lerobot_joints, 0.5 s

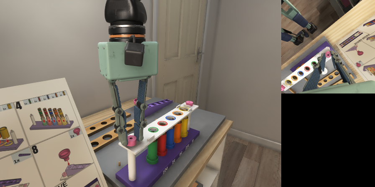R joints -46 19 -20 113 9 49 44, 405 212 162, -1 0 -100, 38 93 0, 23. Torso joints 342. Base. Camera 193 414 345, 64 -70 -32, -74 -67 -1
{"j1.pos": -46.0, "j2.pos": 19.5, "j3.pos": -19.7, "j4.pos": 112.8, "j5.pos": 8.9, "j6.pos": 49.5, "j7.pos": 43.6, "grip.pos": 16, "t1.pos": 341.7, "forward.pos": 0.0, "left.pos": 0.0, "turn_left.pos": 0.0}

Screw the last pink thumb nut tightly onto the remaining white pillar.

{"j1.pos": -57.4, "j2.pos": 21.6, "j3.pos": -33.5, "j4.pos": 113.0, "j5.pos": 16.3, "j6.pos": 50.2, "j7.pos": 103.1, "grip.pos": 12, "t1.pos": 341.0, "forward.pos": 0.1, "left.pos": 0.0, "turn_left.pos": 0.0}
